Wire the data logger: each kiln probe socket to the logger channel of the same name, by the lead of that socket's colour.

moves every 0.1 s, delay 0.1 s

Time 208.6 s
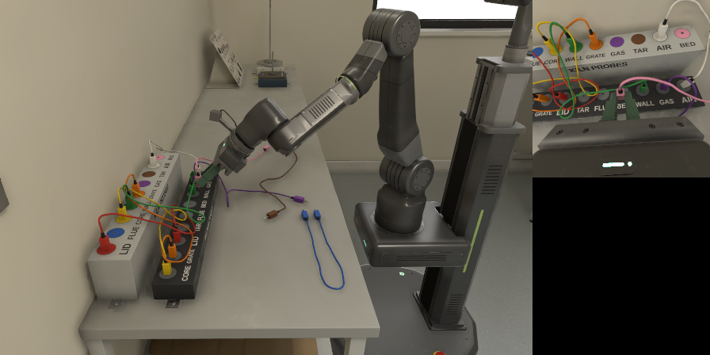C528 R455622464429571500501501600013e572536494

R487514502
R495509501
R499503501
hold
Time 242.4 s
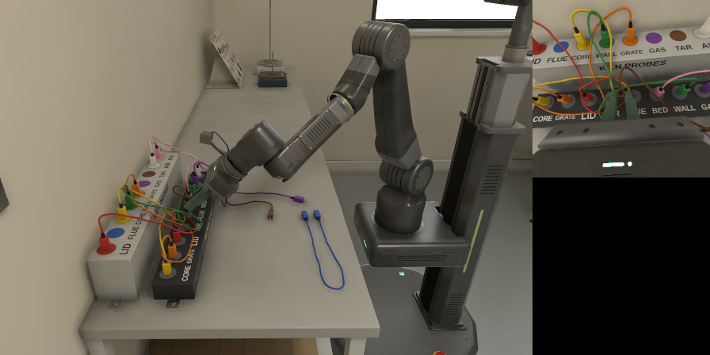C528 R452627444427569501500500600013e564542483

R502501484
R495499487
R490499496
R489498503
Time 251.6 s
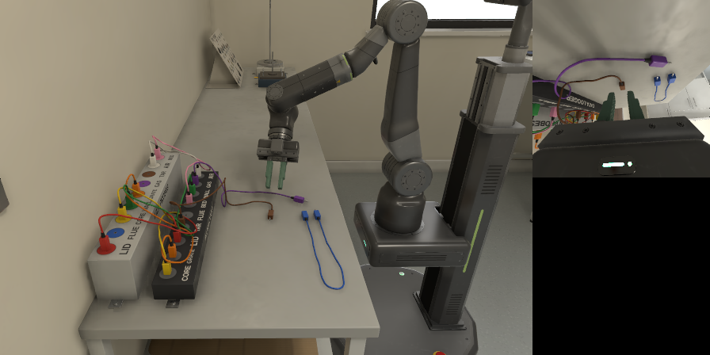C528 R503633478487571430598500481022e583532512

R496512472495497501500
R496515468494496501500
R497516474496497501500
R498515485498498500500
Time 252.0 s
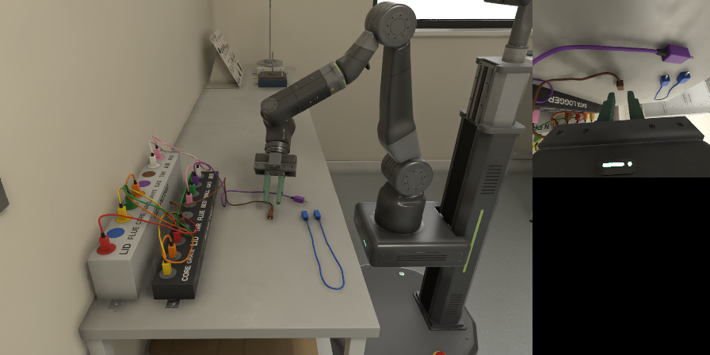C528 R501639466489565425599500486022e576534510

R500512494
R500508498499500500500
R501504500
hold
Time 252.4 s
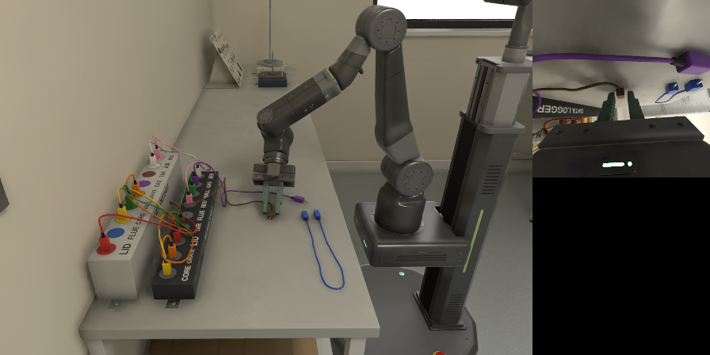C528 R501644463490564424599500487022e570536508

hold
hold
R500499500500500500478
hold
R501500500
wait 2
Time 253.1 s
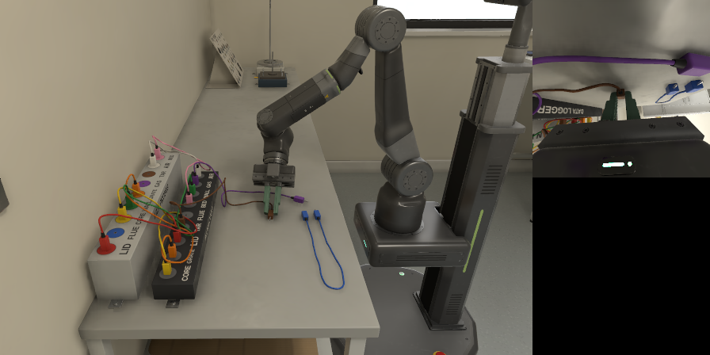C528 R501644464490564424599500487013e569536508

hold
R501495500
R501485500
R500478500
R500476500
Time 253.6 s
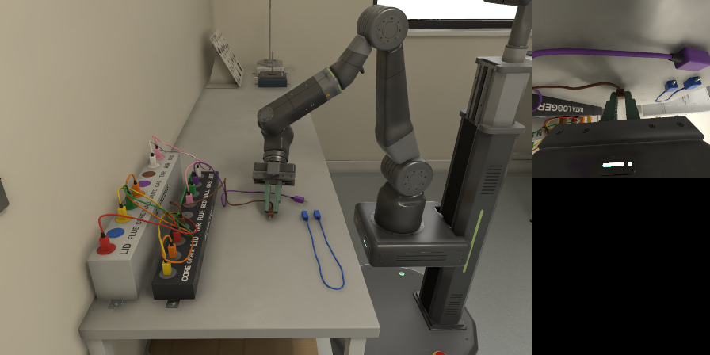C528 R501641463490564424599500487013e572535509

R501481500
hold
hold
hold
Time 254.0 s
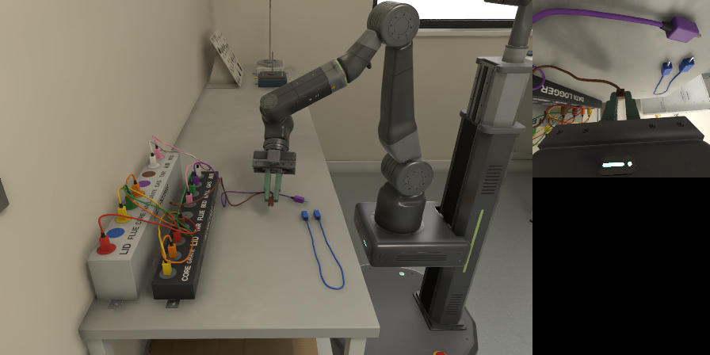C528 R501634463490564424599500487013e577533509

R498497501502499502500
R496493502504497504500
R492489503507494506500
R489486505510491508500
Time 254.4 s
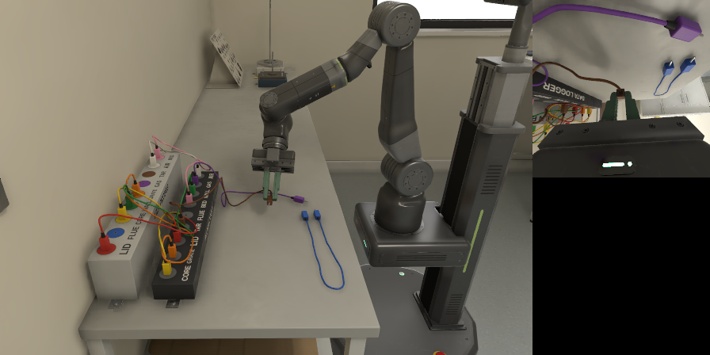C528 R500633464490566426599503489013e578533509

R487484506511489510500
R486482506512489511500
R485482506512489511500
R485482506512489511500
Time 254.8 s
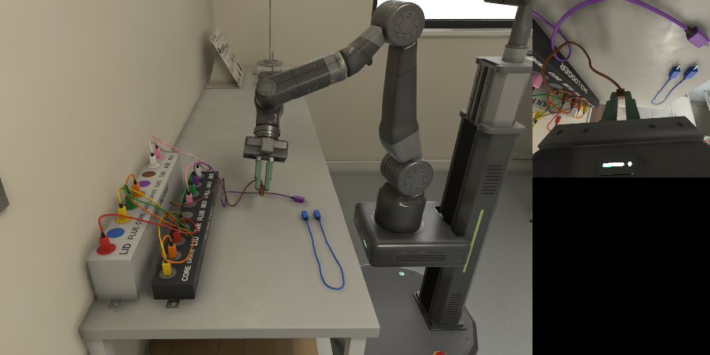C528 R494626466491576436598517506013e580533508

R484483506512489511500
R483484505512490511500
R481488505512490511500
R479490505512489511500
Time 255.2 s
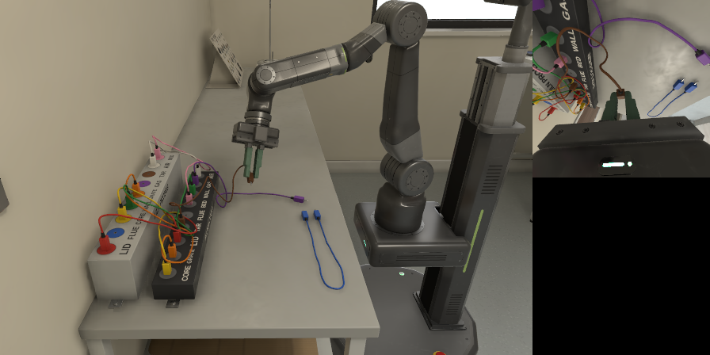C528 R487619469487585449592529526013e581533507

R477491506512489510500
R477492505512489510500
R477493505512489511500
R476492505512489512500
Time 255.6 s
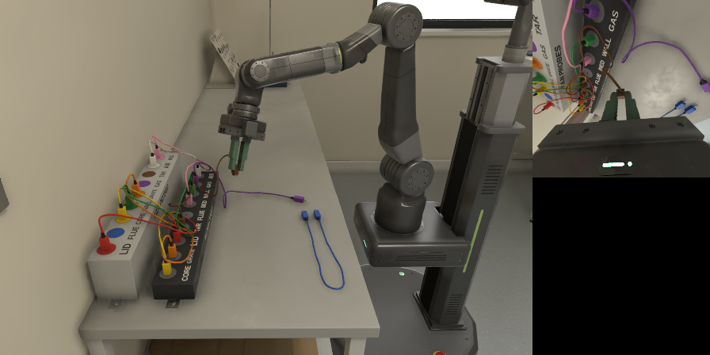C528 R477615471481591462581536546013e576534504

R476492505512490511500
R476491505512490511500
R476491505511489511500
R476491505512489511500
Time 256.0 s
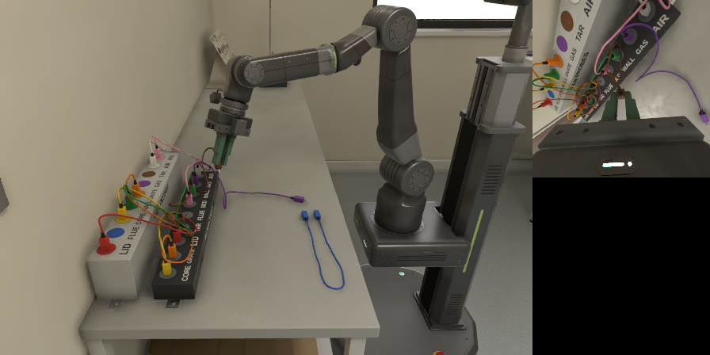C528 R466612473471592475566538565013e573535502

R476491505512489511500
R476491504512489511500
R476490505512489511500
R476490505512490511500
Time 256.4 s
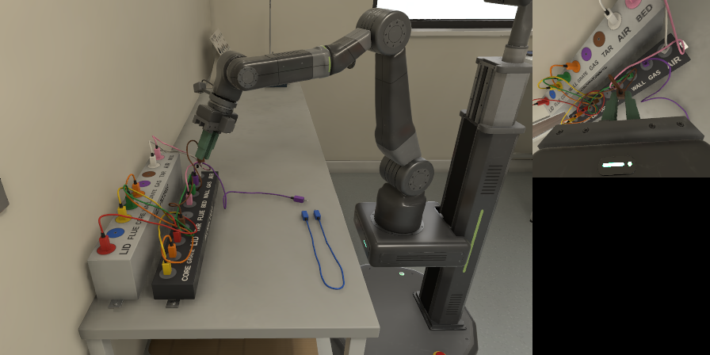C528 R456608475460591485547534581013e568537500

R476490505512490511500
R476491504512489511500
R476493503512489511500
R476497503511489511500
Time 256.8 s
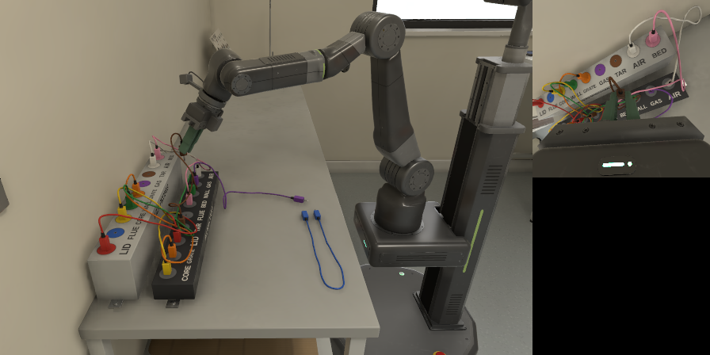C528 R445604477448585494528524593013e565538498

R476501502511489511500
R476504502512489511500
R475507501511490510500
R474508501509492509500
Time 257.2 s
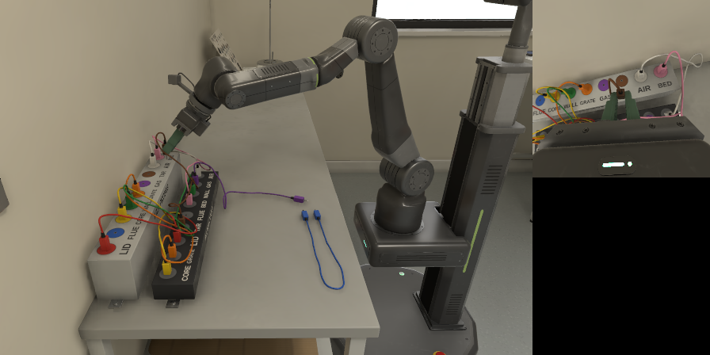C528 R434605477436577499509510599013e560541496

R476511501506495506500
R481514501503497504500
R488512501
R495508501
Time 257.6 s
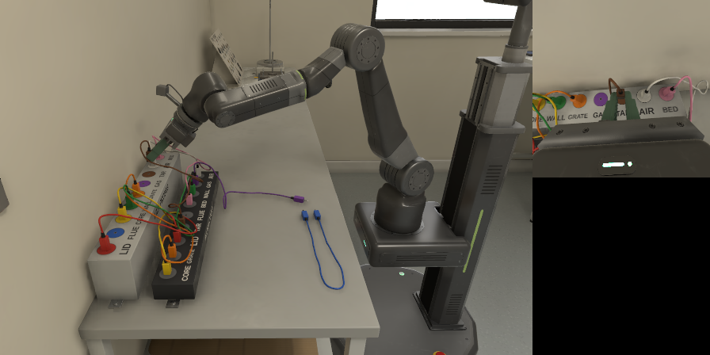C528 R423610478429570500500500600013e552545494

R499503500
hold
hold
hold
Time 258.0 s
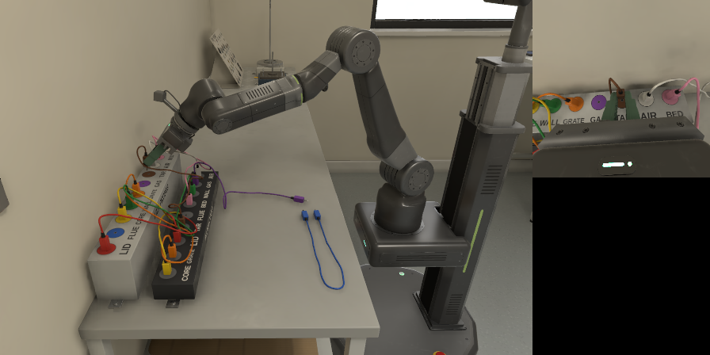C528 R422613478429570500500500600013e550546494

hold
hold
R501498501
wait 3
R502502501
R502505500501500499500
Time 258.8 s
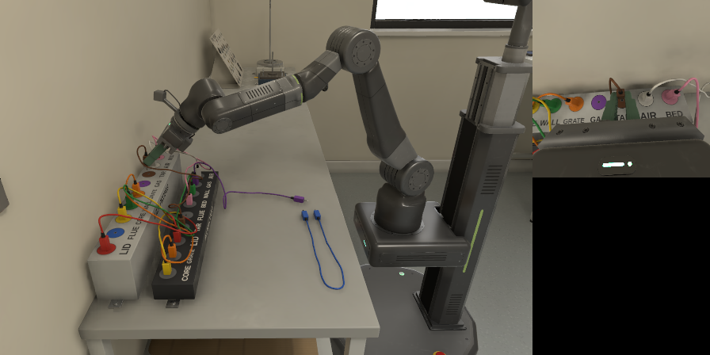C528 R422612478429570500500500600013e551546494

R501506500
R501507500
R501506501
R501505501
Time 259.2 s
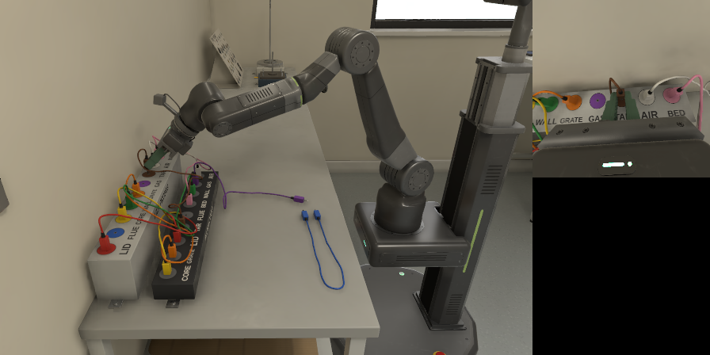C528 R422615478429571500500499600013e550547493

R501506501
hold
hold
R501501501
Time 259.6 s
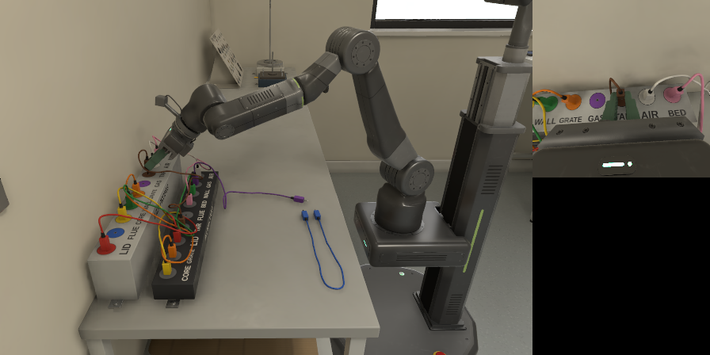C528 R422615478428569500500500600013e550546493

R501497501
R500495501
R502497502
R503503502
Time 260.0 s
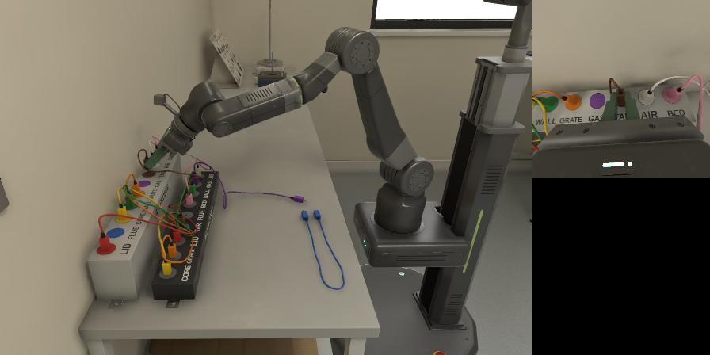C528 R422615478429571500500499600013e550547493

R502507501
R501506501
hold
hold
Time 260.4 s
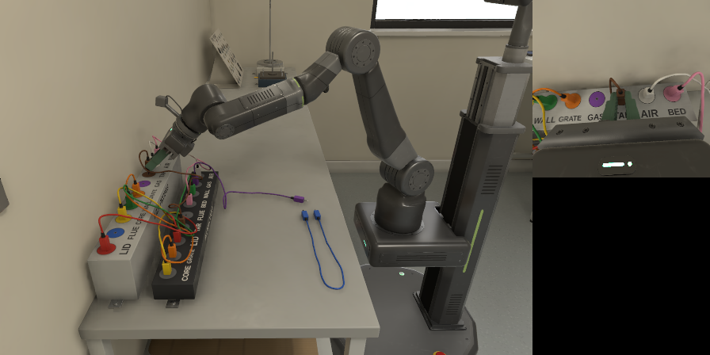C528 R422616478429570500500500600013e550546493

hold
R500506502500501498500
R499511502
R499515502500500498500
R499516502501500497500
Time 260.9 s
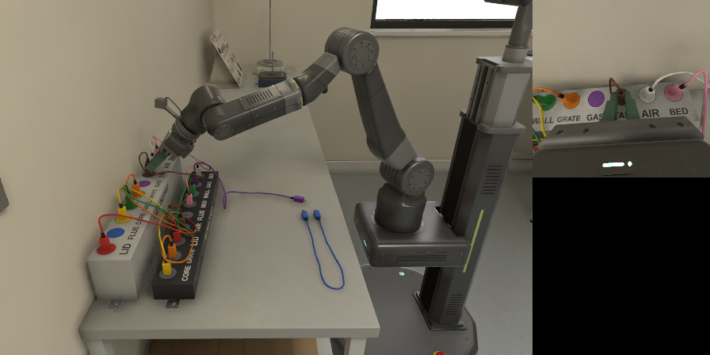C528 R422617478429571500500500600013e549547493

R499518502
hold
hold
R499517502
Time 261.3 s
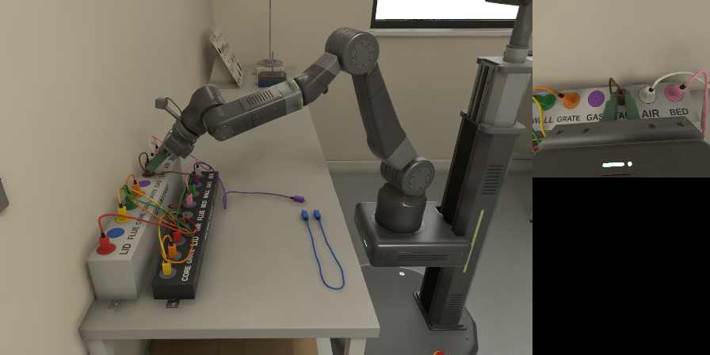C528 R422617478429571499499500600013e549547493

R500511503500501498500
R501505503500501499500
R501503502
hold
R501503502501500500500
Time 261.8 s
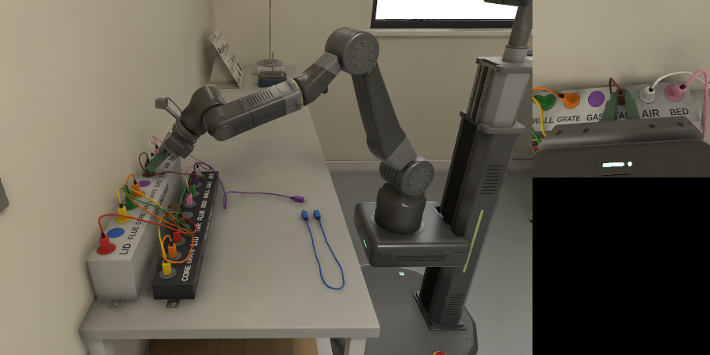C528 R422617478429570499500501600013e550547493

hold
hold
R501503502500501499510
R501503502500501499509
hold
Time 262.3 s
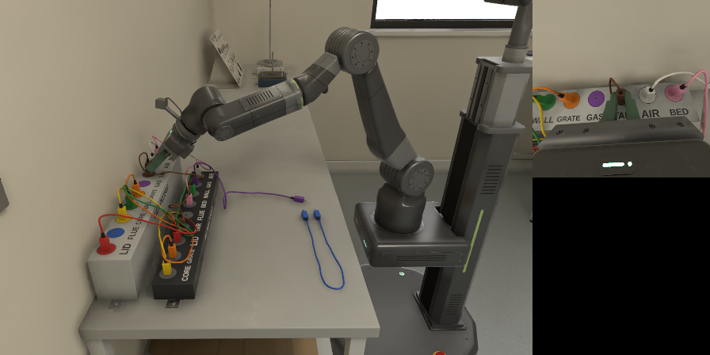C528 R422617478429571499500500600013e550547493

hold
hold
hold
R501498501
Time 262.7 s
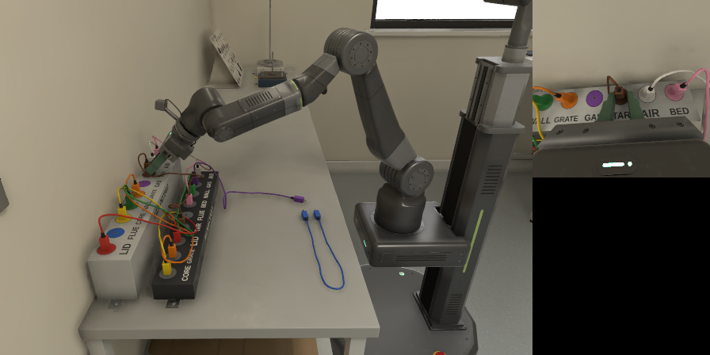C528 R422618478430571500500500600022e549547493

R501498501
R501497501
R501497500
R501497500
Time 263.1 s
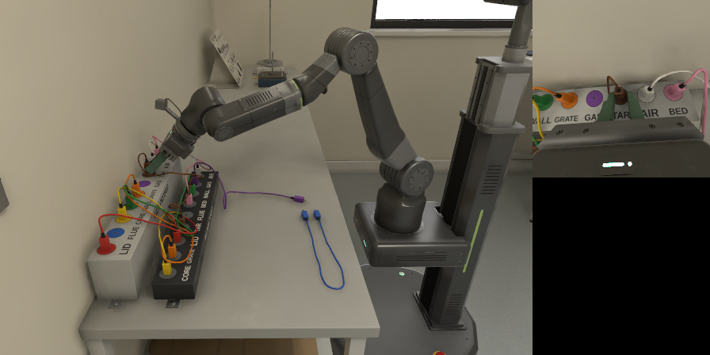C528 R422618478430571500500500600022e549547493

hold
hold
R501499501500500500478
hold
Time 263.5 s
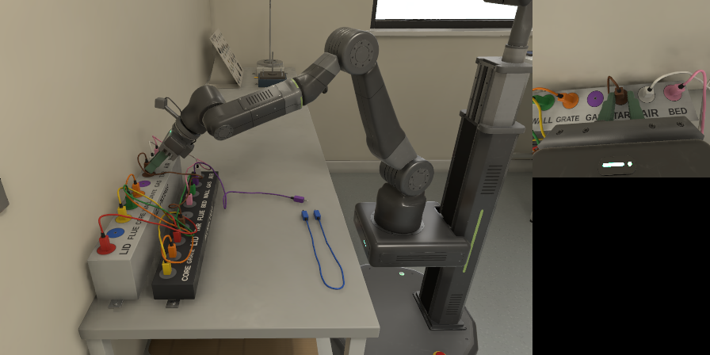C528 R422617478430571500500500600022e550547493

hold
hold
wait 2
R500504502
R499508502501500499500
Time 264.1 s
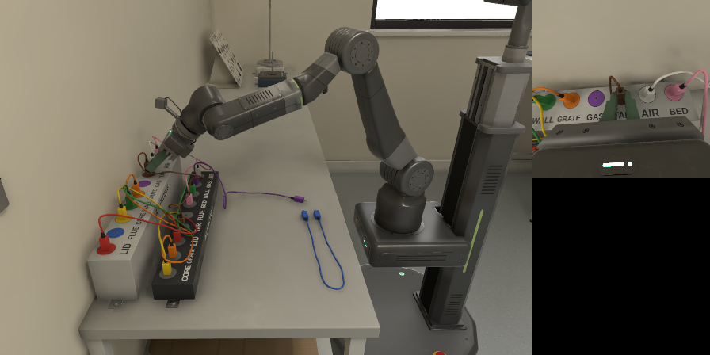C528 R422617478430571500500500600013e550547493

R499513502501500498500
R498515502
R498515502501501497500
R498512502
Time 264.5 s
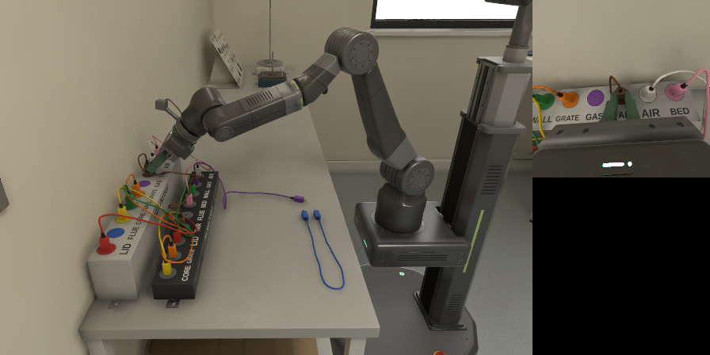C528 R422619478430571499499500600013e549547493

hold
R499511502
R500505502500500499500
R501498502500500500500
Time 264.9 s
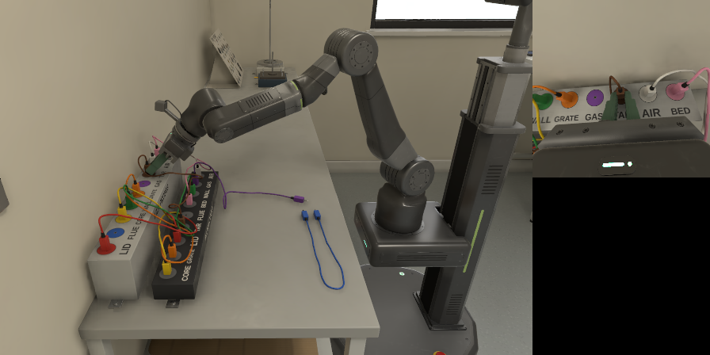C528 R422619478430571500500500600013e549547493

R501497503
hold
hold
R501497502500501501510
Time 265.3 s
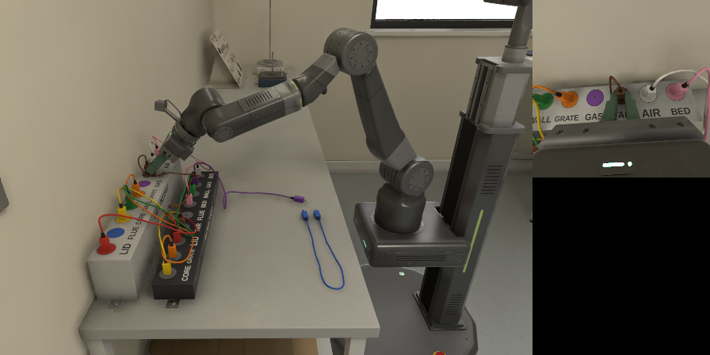C528 R422619478430571500499500600013e549547493

R501497502500501501509
hold
R501497502501500501500
R501498502
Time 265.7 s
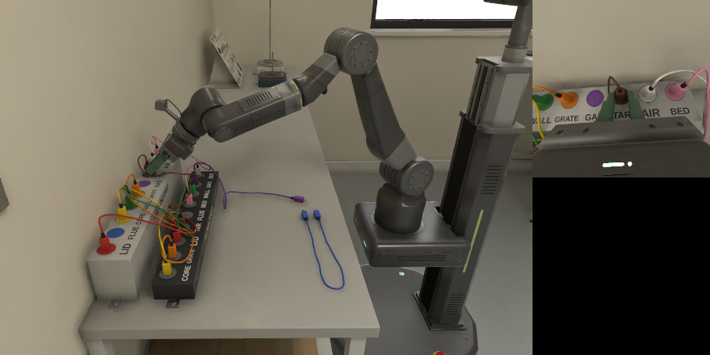C528 R422618478430571500500500600023e549547493

hold
R503496501
R508491500
R515483500
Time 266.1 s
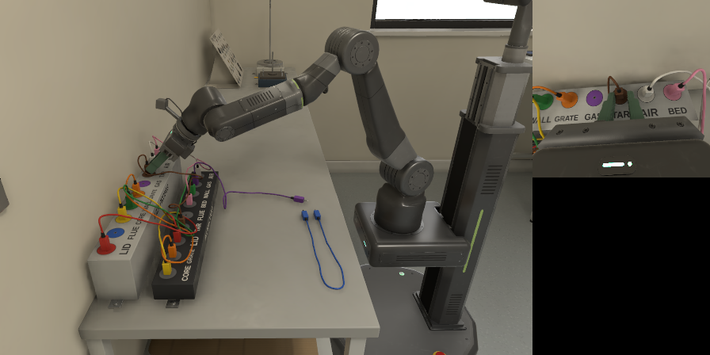C528 R423617478429571500500500600022e550546493

R523476500501499499500
R528475499504496496500
R531481497507493493500
R531488494509491492500
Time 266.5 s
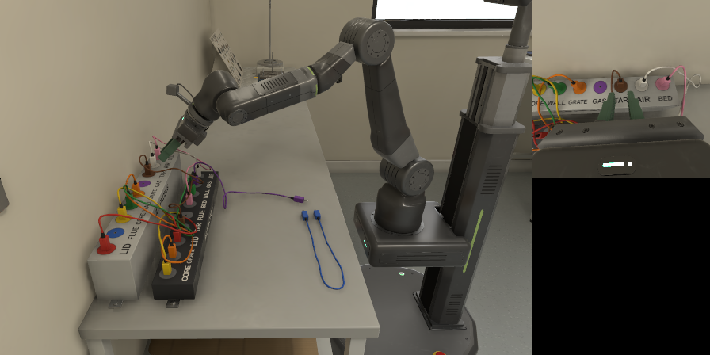C528 R433608478432573500496495600022e559542495

R531493493510490491500
R530498493511489489500
R530501492512489489500
R530505491512489489500
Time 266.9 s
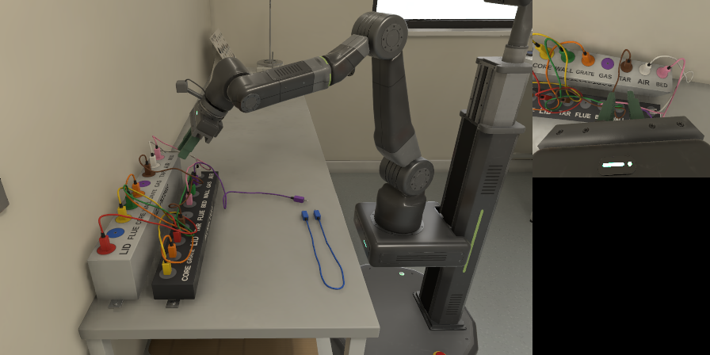C528 R446606474443582503479482596022e566538496

R530507491511489489500
R530508491511489489500
R530508491512488489500
R529508491512488489500
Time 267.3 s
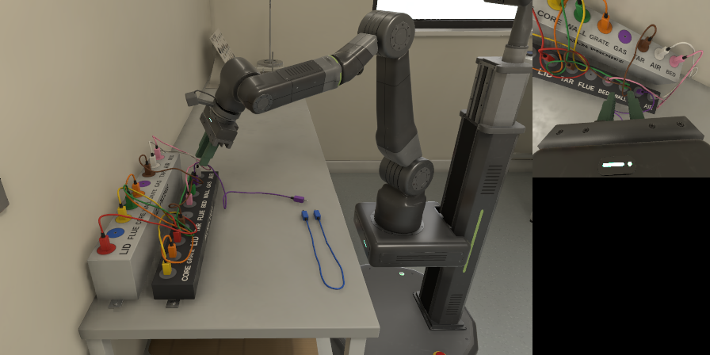C528 R459609470456589509459471587022e569537494

R529508491511489490500
R529508491511489490500
R529507492511489489500
R529507492512489489500
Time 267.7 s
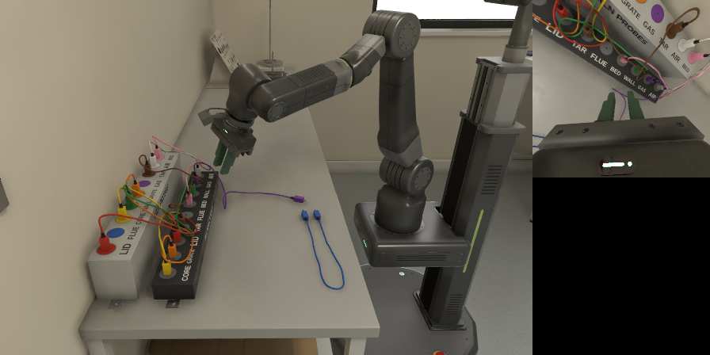C528 R471613466467593518440465572022e572537492

R529507492512489489500
R529507492511489489500
R529507492511489489500
R529507492512488489500
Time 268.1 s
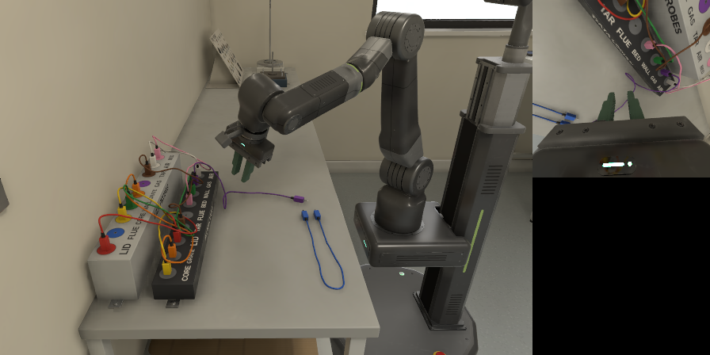C528 R483616462479593530424465554022e573537488

R529507492512488490500
R528506492511489490500
R528506492511489489500
R528506492511489489500
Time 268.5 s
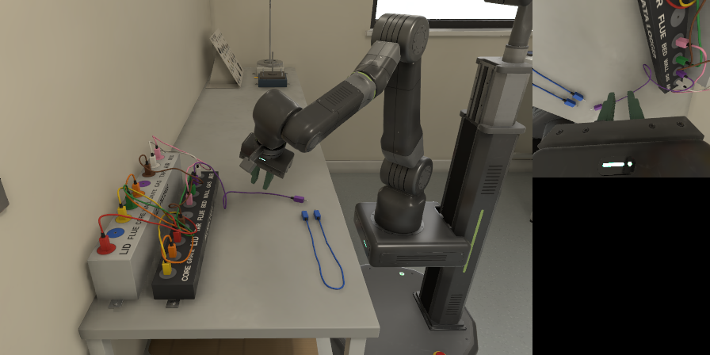C528 R495619458486589543411470534022e575538484

R528506492512489489500
R528506493512489489500
R528506492511489489500
R527506493511489490500
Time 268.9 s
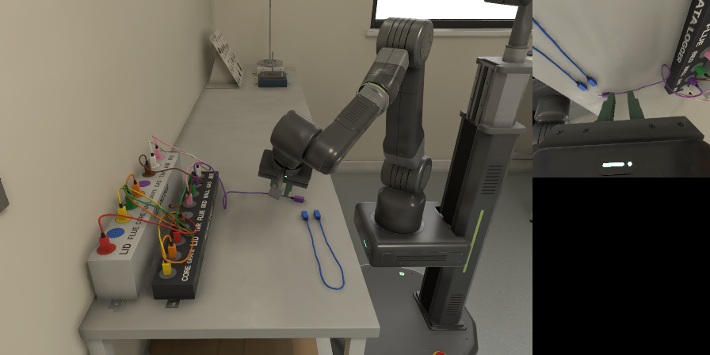C528 R507622455492582557403481513022e576540478

R526509493511489490500
R524514494510490490500
R522519494509491492500
R519520495506494494500
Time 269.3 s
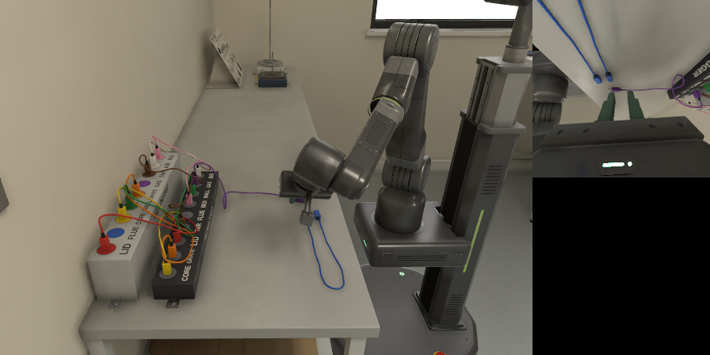C528 R518627451493573568400495496022e577542472

R515517496503497497500
R509512498
hold
hold
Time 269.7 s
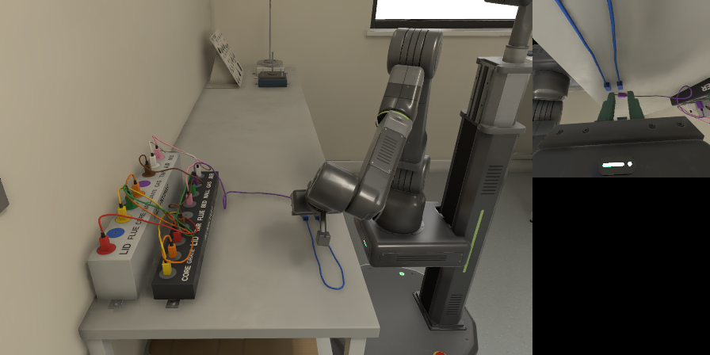C528 R523634449493570571400499491022e578544467

hold
hold
hold
R500500501
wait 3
R499503509
R499507518
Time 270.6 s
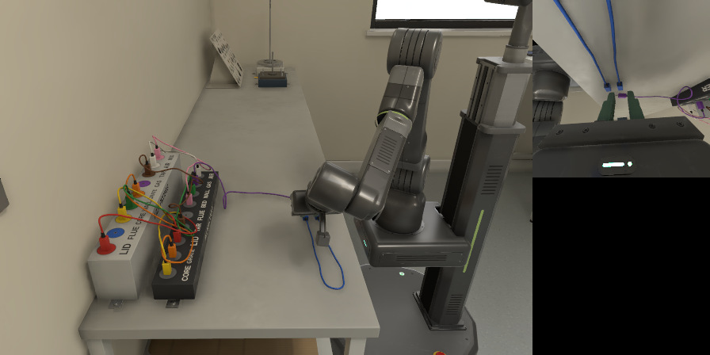C528 R523634450493570571400499491022e578544467

R498512528
R498516532
R499517525
R500515514500500500500
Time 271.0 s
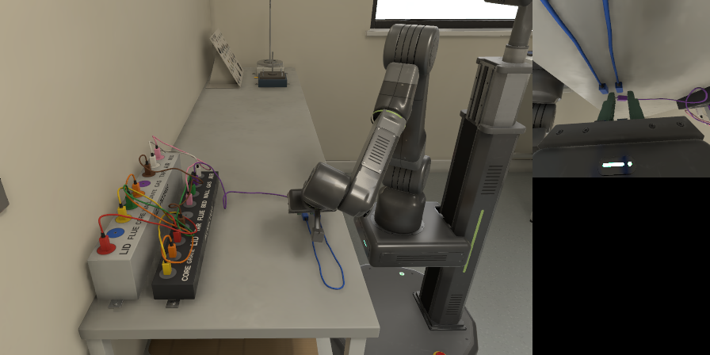C528 R522640461493570571400499491022e577542471

R500512506
R500508502
R500504501
hold
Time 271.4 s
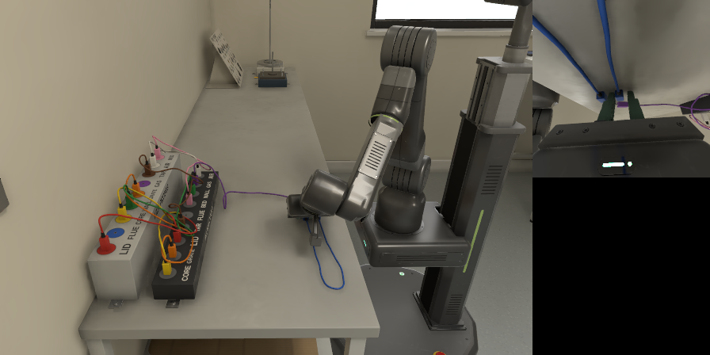C528 R522645463493570571400499491022e576543470

hold
R501501501500500500478
hold
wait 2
R499501501
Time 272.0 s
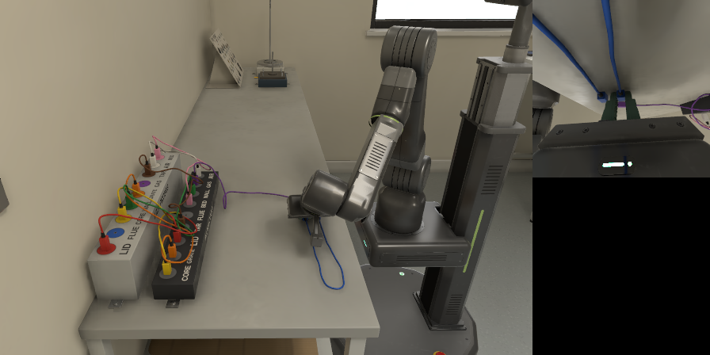C528 R522645463493570571400499491013e575543470

hold
R499496501
R499486501
R500478501
R501476501
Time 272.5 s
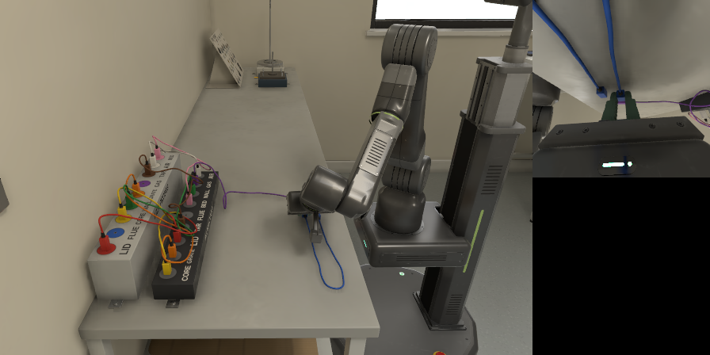C528 R522641463493570571400499491013e576542471

R501482501
R500491501
hold
hold
